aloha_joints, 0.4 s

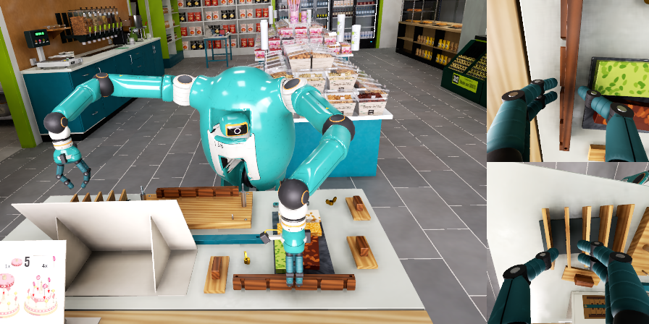R joints 86 86 -84 82 106 -77 -107, 480 -465 125, -4 5 -100, -49 87 6, 28, tips 0 -23 145, 12 22 147, -12 23 147. L joints 80 58 -74 58 -90 75 -144, 598 376 40, 5 2 -100, -95 -32 -5, 31, tips 0 24 145, 12 -24 146, -12 -24 146. Torso joints 468. Base. Camera 1323 572 696, -84 -37 -40, -38 92 -5
[1.398, 1.008, -1.300, 1.014, -1.569, 1.305, -2.514, 0.24, 0.000, 0.024, 0.145, 0.012, -0.024, 0.146, -0.012, -0.024, 0.146, 1.505, 1.502, -1.474, 1.432, 1.846, -1.352, -1.865, 0.23, 0.000, -0.023, 0.145, 0.012, 0.022, 0.147, -0.012, 0.023, 0.147, 0.468, 0.000, 0.000, 0.000]

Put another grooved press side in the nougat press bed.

[1.380, 0.994, -1.301, 0.998, -1.572, 1.283, -2.522, 0.14, 0.000, 0.016, 0.145, 0.012, -0.017, 0.146, -0.012, -0.017, 0.146, 1.433, 1.383, -1.466, 1.168, 1.878, -1.339, -2.035, 0.23, 0.000, -0.023, 0.146, 0.012, 0.022, 0.147, -0.012, 0.023, 0.146, 0.468, 0.000, 0.000, 0.000]
